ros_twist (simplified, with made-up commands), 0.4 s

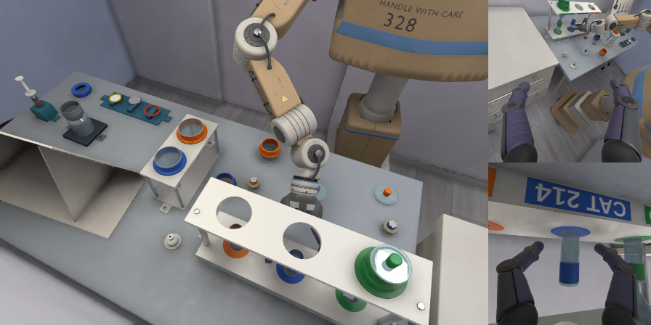R 642 -198 60, 82 6 -57, -7 100 0, 83, tips 0 -51 146, 0 49 147. L 273 339 358, 40 -68 -61, -63 -69 36, 126, tips 0 75 146, 0 -74 147. Base. Camera 859 -237 688, -57 -17 -80, -27 96 -2

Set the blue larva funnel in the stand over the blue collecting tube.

right_twist: {linear: {x: -0.019, y: 0.000, z: 0.003}, angular: {x: 0.00, y: 0.00, z: 0.00}}
right_gripper: {position: 0.087}
right_thumb: {thumb_x: 0.000, thumb_y: 0.000, thumb_z: 0.000}
right_index: {index_x: 0.000, index_y: 0.000, index_z: 0.000}
left_twist: {linear: {x: 0.000, y: 0.000, z: 0.000}, angular: {x: 0.00, y: 0.00, z: 0.00}}
left_gripper: {position: 0.126}
left_thumb: {thumb_x: 0.000, thumb_y: 0.000, thumb_z: 0.000}
left_index: {index_x: 0.000, index_y: 0.000, index_z: 0.000}
cmd_vel: {linear: {x: 0.000, y: 0.000}, angular: {z: 0.000}}
